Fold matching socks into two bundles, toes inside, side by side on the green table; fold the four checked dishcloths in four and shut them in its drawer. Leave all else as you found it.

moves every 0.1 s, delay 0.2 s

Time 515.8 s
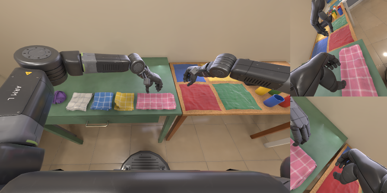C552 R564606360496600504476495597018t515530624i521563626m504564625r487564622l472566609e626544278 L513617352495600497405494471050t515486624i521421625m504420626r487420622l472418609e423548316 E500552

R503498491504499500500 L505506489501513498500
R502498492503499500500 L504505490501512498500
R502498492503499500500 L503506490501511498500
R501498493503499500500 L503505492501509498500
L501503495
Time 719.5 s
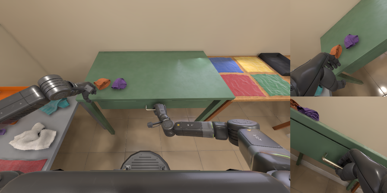C552 R517664346476585546499452588000t514543622i520552624m504552623r487552622l473554609e599602284 L425613338500600500500500400046t515484624i521422626m504423625r488422622l472420609e368568259 E500552

R502491496m500511502
R502491497t500497500m500508501
R501491498m500505501r500501500l500501500
R501490499
R501489500
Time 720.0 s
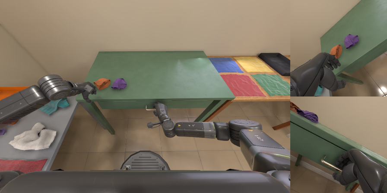C552 R517660345477585547499451587022t515528624i521564625m504566625r487565622l473567609e600601284 L425613338500600500500500400046t515484624i521422626m504423625r488422622l472420609e368568259 E500552

R501490500e503494504
R502490499m500501500
R502489500
R502491499m500500499
R502492499
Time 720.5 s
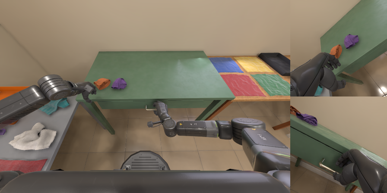C552 R518655344477585547499451587022t515528624i521564625m504567626r487565622l473567609e602598285 L425613338500600500500500400046t515484624i521422626m504423625r488422622l472420609e368568259 E500552

R502492498m500499500
R502492498m500498500
R501493498
Rm500499500
hold
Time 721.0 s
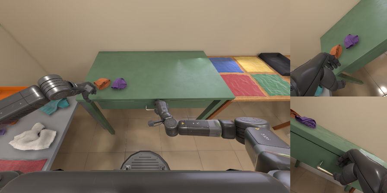C552 R518651343477585547499451587021t515528624i521564625m504566625r487565622l473567609e604597285 L425613338500600500500500400046t515484624i521422626m504423625r488422622l472420609e368568259 E500552

hold
hold
hold
R502499500
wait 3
R504494495498499500500t500497500i500504500m500503500r500503500l500503500
